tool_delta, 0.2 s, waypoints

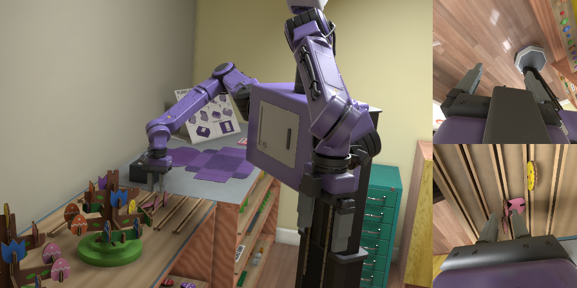R -172 683 1780, 1 100 -1, -96 1 27, 32. L 218 411 898, 0 100 0, -44 0 90, 94. Base. Camera 1560, 2 27 96, 100 -6 0

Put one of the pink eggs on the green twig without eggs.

R500500512499499500500 L500500500 B500500500
